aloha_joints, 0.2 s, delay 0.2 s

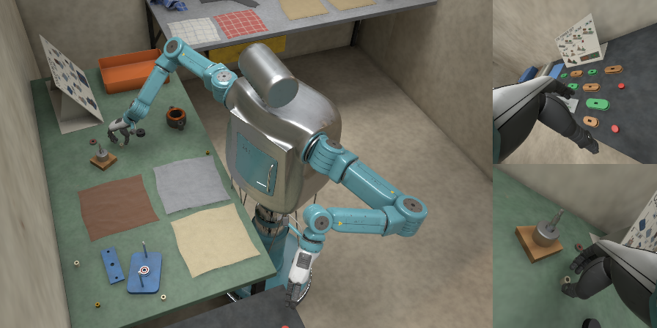R joints 89 99 -123 103 31 -45 98, 319 -624 42, 0 0 -100, 54 -84 0, 32, tips 15 23 125, 21 70 125, 4 71 125. L joints 119 93 -101 131 63 -84 65, 400 430 282, 0 0 -100, -88 -47 0, 96, tips 15 12 123, 21 -106 124, 4 -106 125. Torso joints 346. Base. Camera 996 785 1512, -49 -47 -73, -72 70 3
[2.074, 1.621, -1.763, 2.283, 1.107, -1.471, 1.140, 1.00, 0.015, 0.012, 0.123, 0.021, -0.106, 0.124, 0.004, -0.106, 0.125, 1.553, 1.725, -2.139, 1.794, 0.549, -0.790, 1.712, 0.33, 0.015, 0.023, 0.125, 0.021, 0.070, 0.125, 0.004, 0.071, 0.125, 0.346, 0.000, 0.000, 0.000]

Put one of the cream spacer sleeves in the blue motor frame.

[2.074, 1.620, -1.763, 2.283, 1.106, -1.471, 1.140, 1.00, 0.015, 0.012, 0.123, 0.021, -0.106, 0.124, 0.004, -0.106, 0.125, 1.548, 1.712, -2.152, 1.783, 0.537, -0.779, 1.734, 0.33, 0.015, 0.023, 0.124, 0.021, 0.070, 0.125, 0.004, 0.070, 0.125, 0.346, 0.000, 0.000, 0.000]
